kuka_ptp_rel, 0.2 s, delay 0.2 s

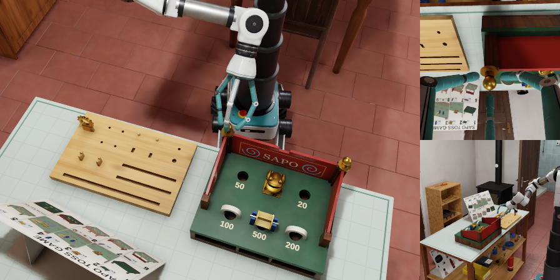R joints 54 41 -97 123 10 -90 45, 553 -129 207, 64 -15 -76, 58 74 34, 43, tips 0 -28 199, 24 14 199, -24 14 199. Torso joints 535. Base. Camera 1247 -155 1241, -53 -2 -85, -7 100 2

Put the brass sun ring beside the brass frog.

PTP_REL {A1 1.07, A2 2.20, A3 0.69, A4 4.20, A5 1.62, A6 -1.58, A7 0.26}
GRIP(35.1)
SET_thumb({thumb_x 0.0, thumb_y 5.0, thumb_z 0.5})
SET_index({index_x -3.4, index_y -2.1, index_z -0.1})
SET_middle({middle_x 4.6, middle_y -2.1, middle_z 0.0})
